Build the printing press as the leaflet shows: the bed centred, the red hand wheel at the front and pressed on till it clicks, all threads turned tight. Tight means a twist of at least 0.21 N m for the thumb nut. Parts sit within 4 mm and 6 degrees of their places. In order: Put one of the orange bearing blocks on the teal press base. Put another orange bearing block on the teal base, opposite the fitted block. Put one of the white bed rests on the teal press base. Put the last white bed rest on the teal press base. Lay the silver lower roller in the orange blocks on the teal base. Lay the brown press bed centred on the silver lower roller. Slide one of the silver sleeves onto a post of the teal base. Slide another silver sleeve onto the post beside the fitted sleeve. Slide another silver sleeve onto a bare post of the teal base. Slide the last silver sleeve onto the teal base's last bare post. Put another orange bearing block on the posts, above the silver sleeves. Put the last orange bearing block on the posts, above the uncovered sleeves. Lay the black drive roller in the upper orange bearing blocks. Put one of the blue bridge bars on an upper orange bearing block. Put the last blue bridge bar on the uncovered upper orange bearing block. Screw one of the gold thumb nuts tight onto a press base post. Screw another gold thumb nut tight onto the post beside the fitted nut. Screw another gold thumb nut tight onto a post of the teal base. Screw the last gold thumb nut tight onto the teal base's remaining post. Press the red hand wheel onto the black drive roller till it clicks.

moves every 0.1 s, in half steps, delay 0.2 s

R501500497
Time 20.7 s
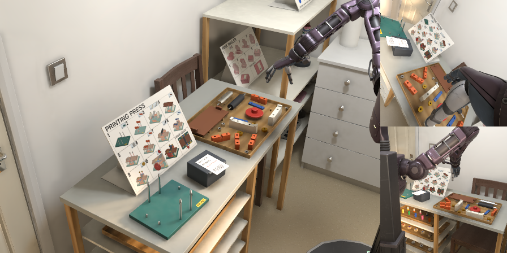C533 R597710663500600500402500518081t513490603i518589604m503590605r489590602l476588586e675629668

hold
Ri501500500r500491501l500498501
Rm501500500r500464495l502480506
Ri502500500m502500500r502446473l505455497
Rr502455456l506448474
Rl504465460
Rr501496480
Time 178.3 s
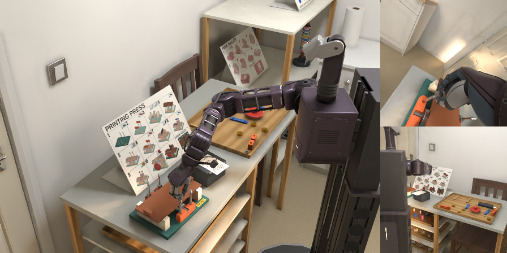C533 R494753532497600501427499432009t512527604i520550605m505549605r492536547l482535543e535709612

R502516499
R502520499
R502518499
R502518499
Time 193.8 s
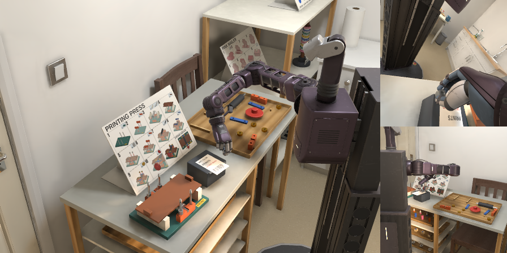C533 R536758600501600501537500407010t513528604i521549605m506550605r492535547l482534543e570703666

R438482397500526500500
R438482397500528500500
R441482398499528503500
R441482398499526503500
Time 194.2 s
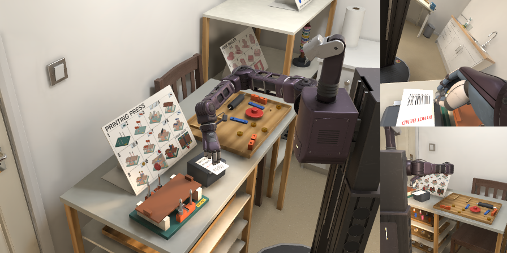C533 R523754578502600500518500402010t513528604i521549605m506550605r491535547l482535543e553703651

R441484398499526503500e443488420
R442486399498526501500e448488417
R446492409501524502500e457490420
R454504423501520502500e467500429
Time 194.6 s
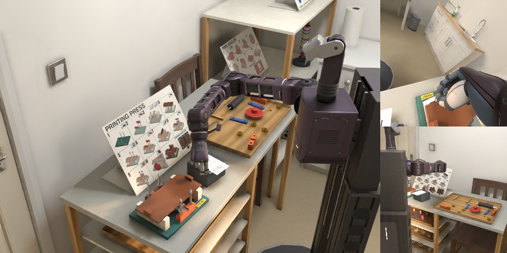C533 R513751561501600500503500400010t513528604i521549605m506550605r491535547l482535543e544702640

R468512445499514503500e480504449
R483518468498510501500
R493514488
R500510496
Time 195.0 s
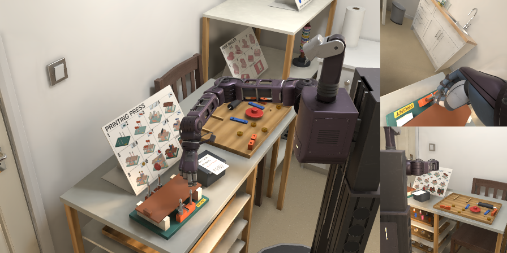C533 R504751546501600500490500401009t513528604i521549605m506550605r491535547l482535543e537701626

hold
R502500499501500502500
hold
R502498499
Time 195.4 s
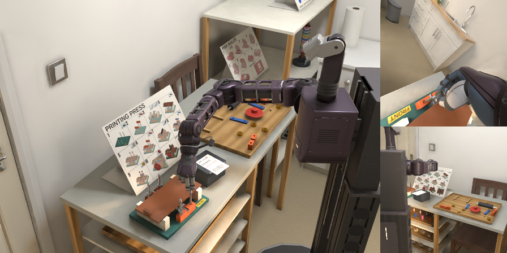C533 R503753544501600500487500401009t513528604i521549605m506550605r491535547l482535543e537702624

hold
hold
R502500499496500500500
R503502501491500501500
R504502500491500501500
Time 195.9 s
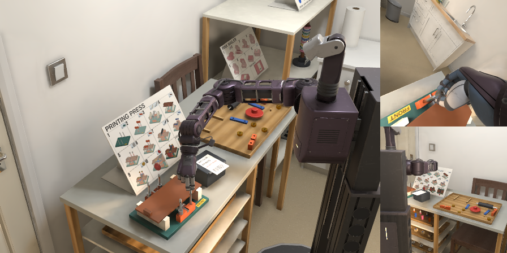C533 R503753544500600500487500401009t513528604i521549605m506550605r491535547l482535543e537702624

R504502500494500501500
R503504498496500500500
R502508499
R501512497
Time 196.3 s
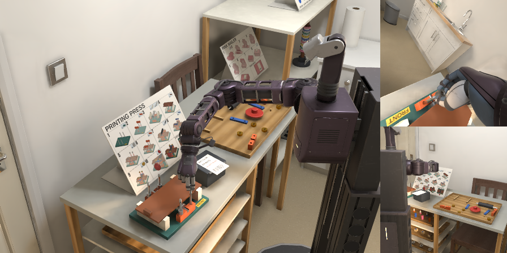C533 R503754544500600495487495401009t513528604i521549605m506550605r491535547l482535543e538704626

R502516499
R503518498
R502520499
R502518499
